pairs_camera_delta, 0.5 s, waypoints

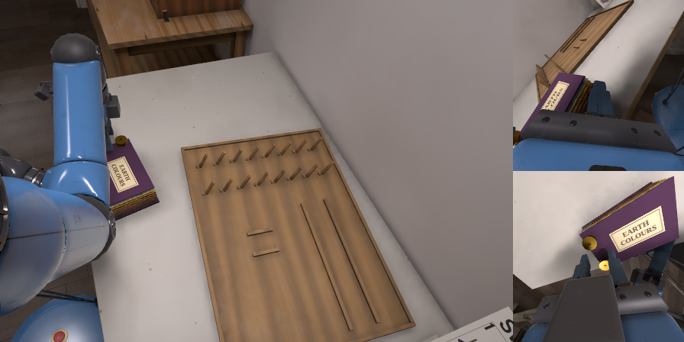R -337 -73 819, -11 57 81, 19 81 -55, 35. L -333 86 781, 87 44 24, -48 87 14, 0. Base. Camera 758, 11 -57 -81

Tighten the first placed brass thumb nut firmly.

R: position x=+24 y=-2 z=+25 rotation rx=+2.8 ry=-12.1 rz=-15.6 | L: position x=+0 y=+0 z=+0 | base forward=+0 left=+0 turn_left=+0.0
